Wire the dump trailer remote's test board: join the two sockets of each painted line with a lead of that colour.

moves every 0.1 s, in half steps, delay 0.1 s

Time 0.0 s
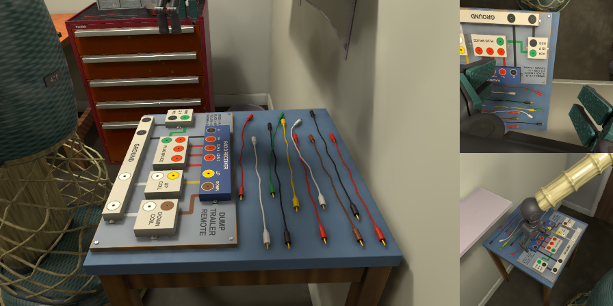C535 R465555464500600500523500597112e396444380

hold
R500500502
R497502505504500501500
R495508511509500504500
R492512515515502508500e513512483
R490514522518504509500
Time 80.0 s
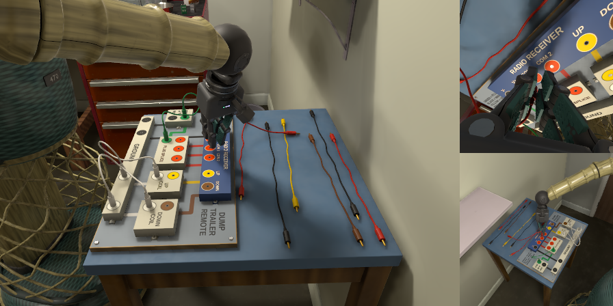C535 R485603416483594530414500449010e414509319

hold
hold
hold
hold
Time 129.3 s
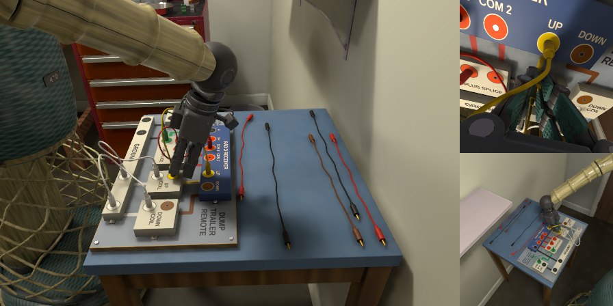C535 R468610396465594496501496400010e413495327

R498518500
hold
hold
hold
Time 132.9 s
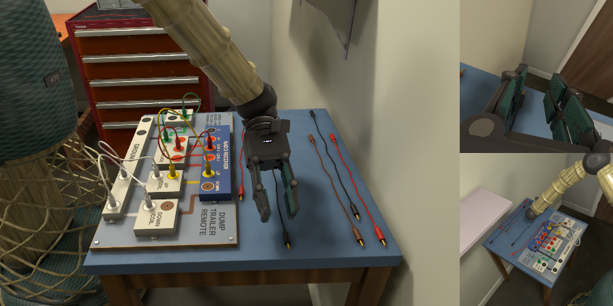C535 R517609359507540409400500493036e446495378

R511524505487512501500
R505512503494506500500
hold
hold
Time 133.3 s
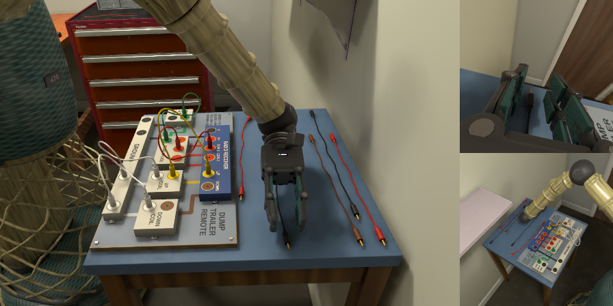C535 R519613359498532405400500502036e450501382

hold
R500502502500496500485
R498506501500492500500
R496510501500488500500
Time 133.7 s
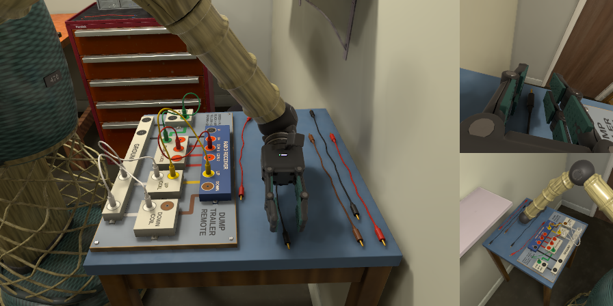C535 R519613359500533405400500500028e450501382

R498510501500488500500
R500510502
R500510502
R500512502
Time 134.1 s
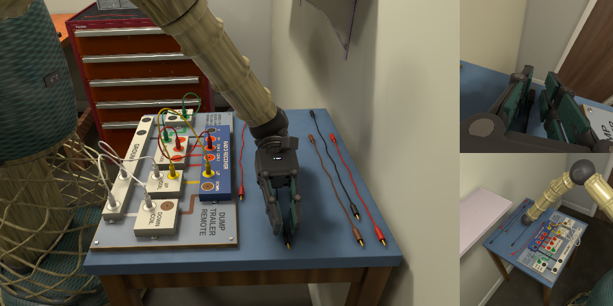C535 R519616360506532406400500494021e450501382

R500512500
R500510500
R500510500
R500500500
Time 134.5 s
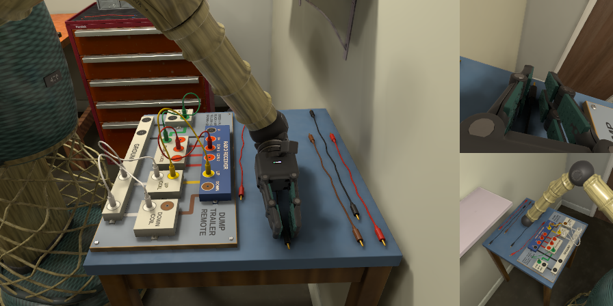C535 R519617360506532406400500494021e451503382

hold
hold
hold
hold
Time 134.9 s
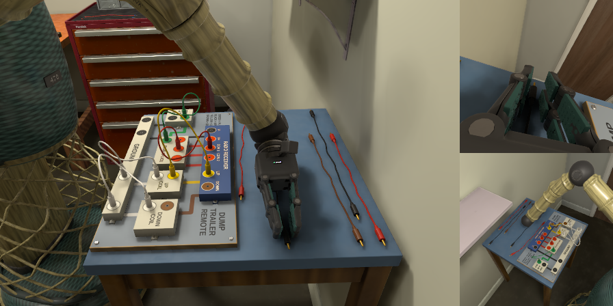C535 R519617359506532406400500494021e451502382

hold
R500500502500500500479
hold
hold
hold
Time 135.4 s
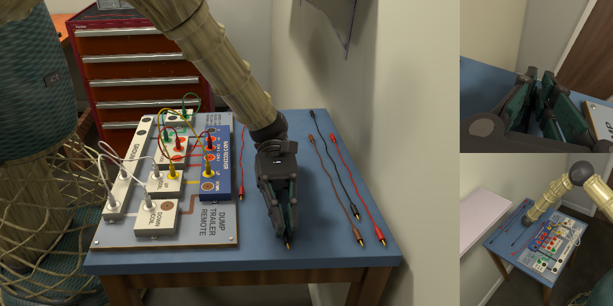C535 R519617360506532406400500494010e451502382

hold
hold
R492478498506496500500
R482456498514492501500
R466430504524486502500
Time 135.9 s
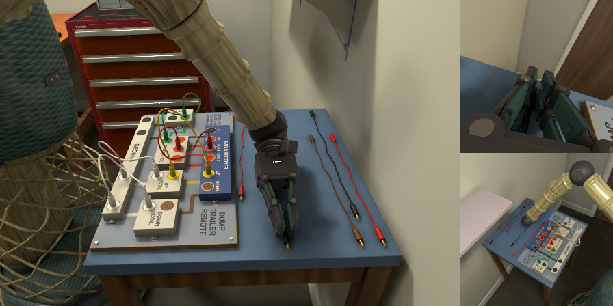C535 R518615359508535407400500492010e447496379

R452416513532482504500
R441412529537482507500
R434416541541484510500
R431426553543484511500
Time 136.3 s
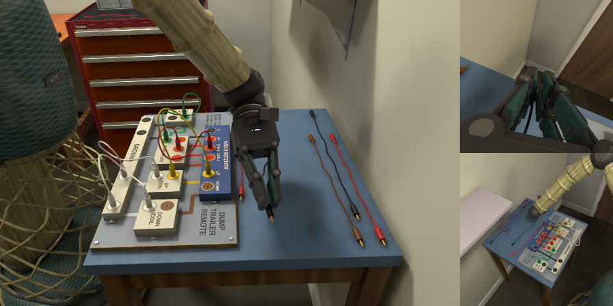C535 R507597364518557420402500479010e425475362

R431432561544484513500
R431440569544484515500
R431446578542486514500
R434452584541488516500
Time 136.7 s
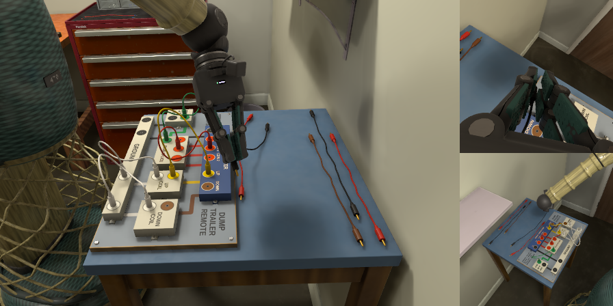C535 R492583378521580444406501467010e404466346

R435456589541490518500
R439462596539492518500
R442470601539492518500
R445478606537494517500
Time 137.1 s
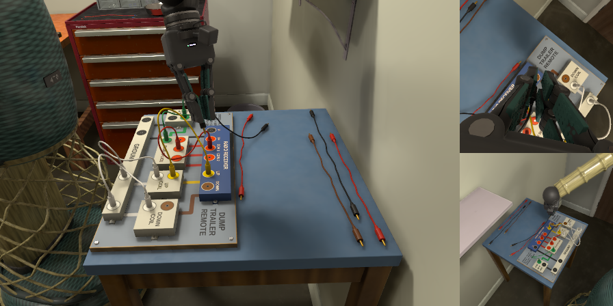C535 R479574398514594470408501460010e395467337

R445484606535496517500e506524477
R448492609535498517500
R450500611535500517500
R450512611535502517500
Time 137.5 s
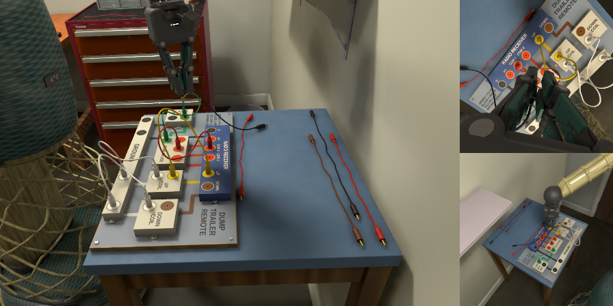C535 R467571420504600495409501458010e397471334

R450522609533502516500
R454542602531504516500
R462560594530506514500
R472582578524506510500
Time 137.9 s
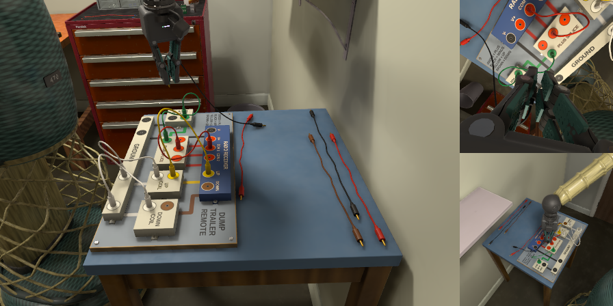C535 R457577443493598517408501460010e407477336

R484598558518506509500e565554514
R495594536511506505500e556548514
R501580519506506501500
R501558511
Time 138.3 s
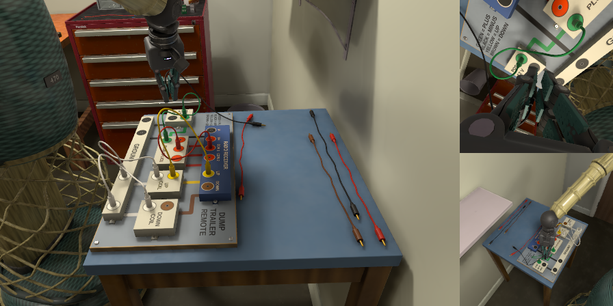C535 R455596454489595528407500464010e419486340

R502538507502502500500
hold
R500506500
R498500500
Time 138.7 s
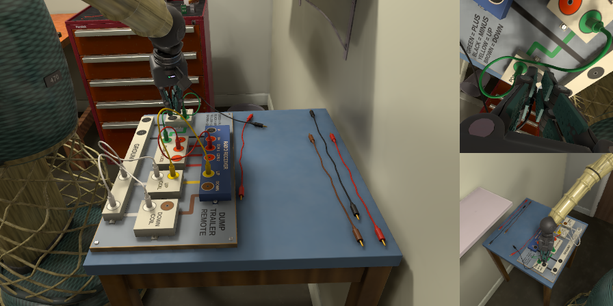C535 R455603455489595530406501465010e422488341

hold
hold
hold
hold
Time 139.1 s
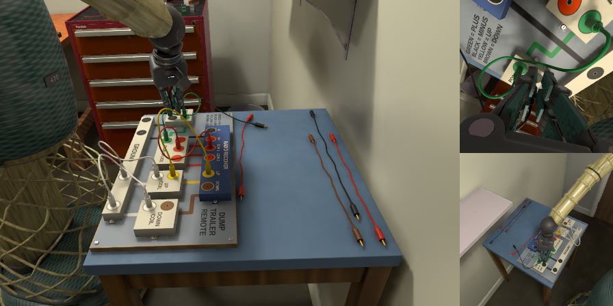C535 R455603454490595530406500465010e422488341

hold
hold
hold
hold
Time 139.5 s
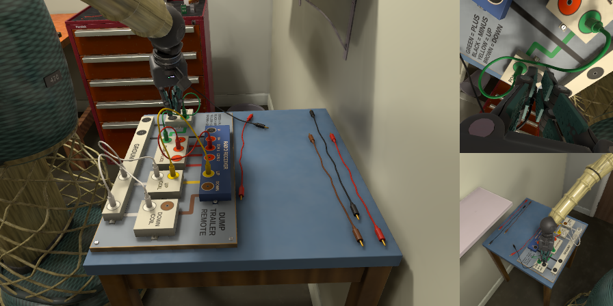C535 R455603455489595530406500465010e422488341

hold
hold
hold
R500502500
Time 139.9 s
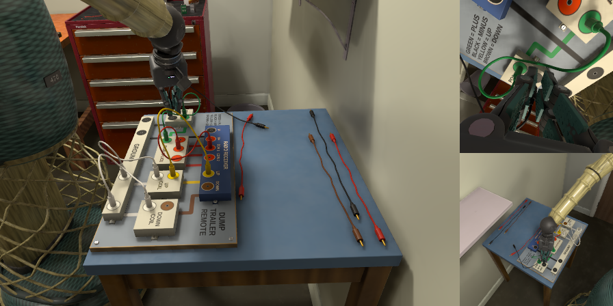C535 R455603455489595530406500465010e422488341

R500508502
R500510502
R498510501
R498510501
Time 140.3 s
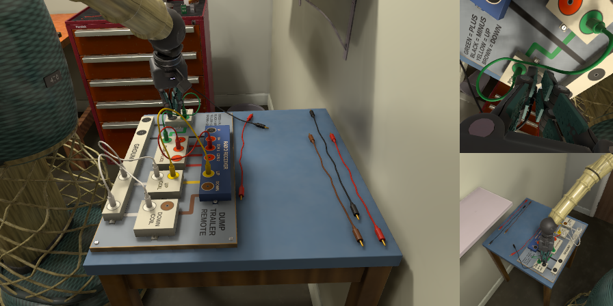C535 R455605455489595530406500465010e422489341

R500512502
R502512500
R500510500
R500510500
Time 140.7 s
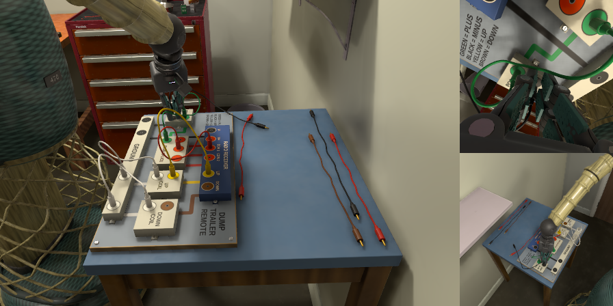C535 R455607455489595530406500465010e424489342

R500514500
R500514500
R500514500
R500516502
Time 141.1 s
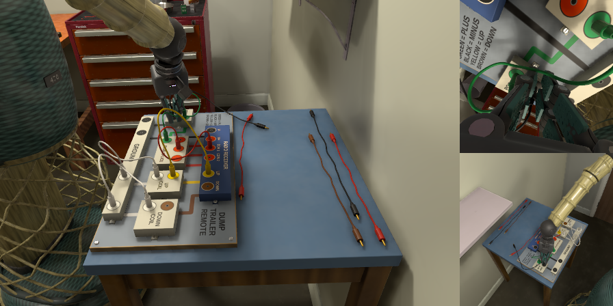C535 R455609455489595530406501465010e424491342

R500514502
R500520502
R500524502
R500500502498500500500
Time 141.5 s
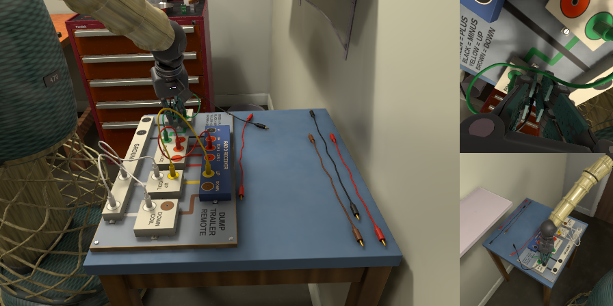C535 R455610455489594531406501465010e425492341

hold
hold
hold
hold
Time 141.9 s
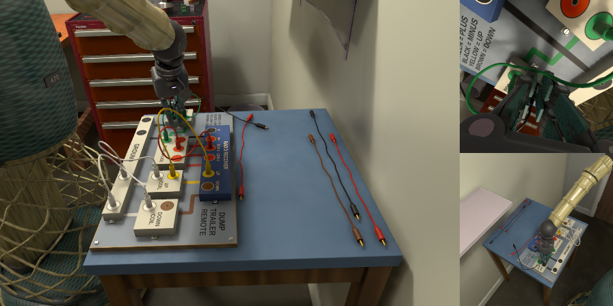C535 R455610455489595530406501465010e425490342

hold
R500500502498500500510
hold
hold
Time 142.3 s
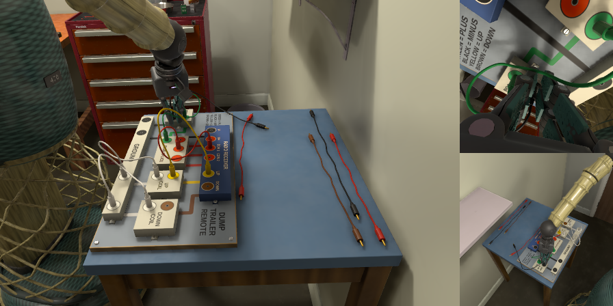C535 R455610455490595529406500465020e425490343

R500500500
R500492498
R503474495498498500500
R507450489495490497500
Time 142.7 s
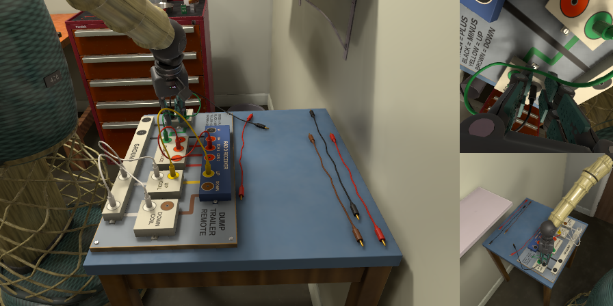C535 R455609455489595529406500465020e423489342

R512424486487478495500
R517412488480466491500
R522414493475458485500
R530426497474452481500
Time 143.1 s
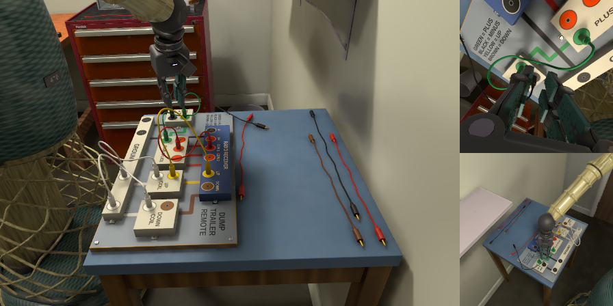C535 R458592452491598517415501448020e418480346

R540444498471452476500
R550466496470454472516
R563488497471458466500
R575508498472464462500e511470565
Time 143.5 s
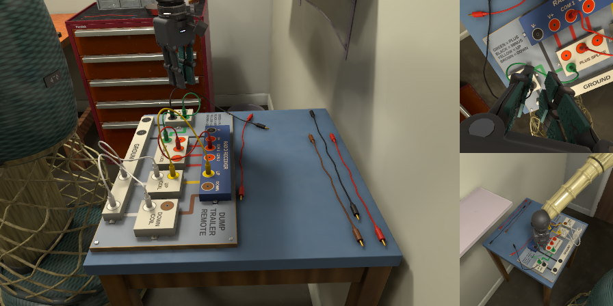C535 R467582451507600495438501421025e417470358

R582526500473472458500
R584538502476480457500
R582546508478486455500
R580550512478492455500
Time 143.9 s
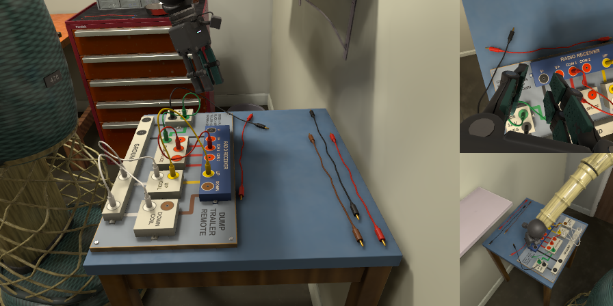C535 R485588450538590481454500411036e423465376

R579554515477498453500e551512626
R575558521477504453500e559530634
R572564524477506453500
R564564526478508455500
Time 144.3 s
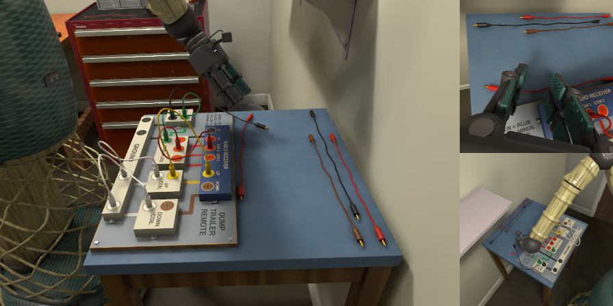C535 R502599454564569466454499411036e435471404

R548560524481508460500e562582606
R533550518485508469500e560588556
R517538513491506479500e547574526
R508524508495504488500e530548514
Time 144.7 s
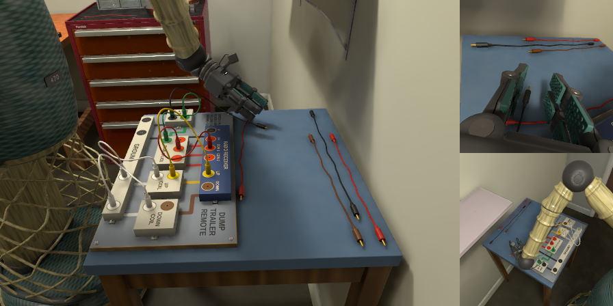C535 R512611458576546454449500414036e447488418

R501510504498502493500e513524507
R500504500499500498500e503508503
Re500502500
hold
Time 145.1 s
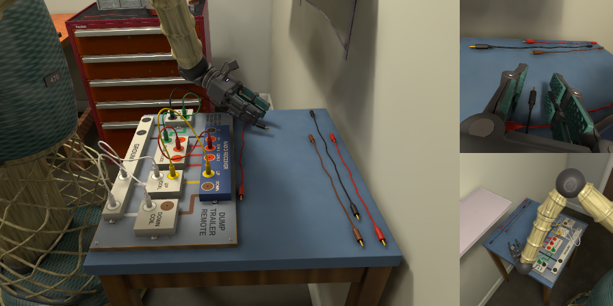C535 R513613459578542453448500415036e449491419

R498498501
hold
hold
hold
R498502500500500500489
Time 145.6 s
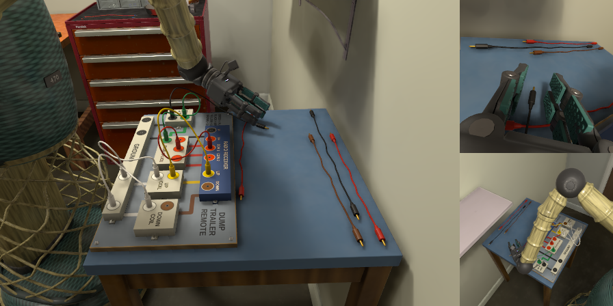C535 R512613459578542453448500415036e448491419

R499506498e507510489
R500510498e511516482
R500512498501502502500e511518480
R500512500e512518484
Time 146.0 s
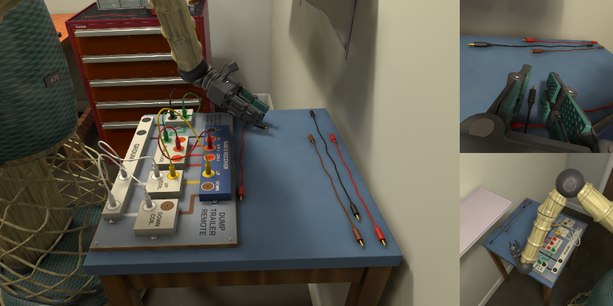C535 R512615458577542453448500415025e450493416

R500510500500500500500e512518486
R500512500e511522488
R500512500e510520486
R500510500e509518488
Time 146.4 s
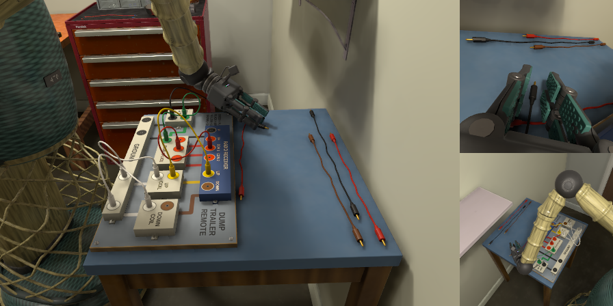C535 R512617458577543453448500415025e453498413

R500500500e500498502
hold
hold
hold
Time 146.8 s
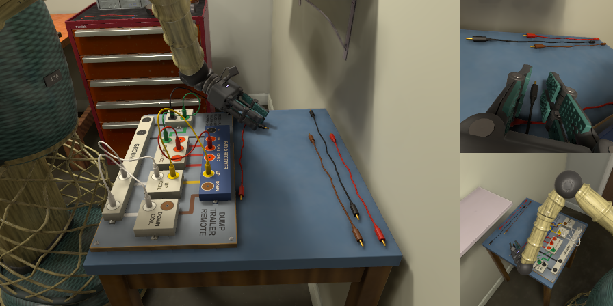C535 R512617459577542453448500415025e453498414

hold
hold
R500500498500500500475
hold
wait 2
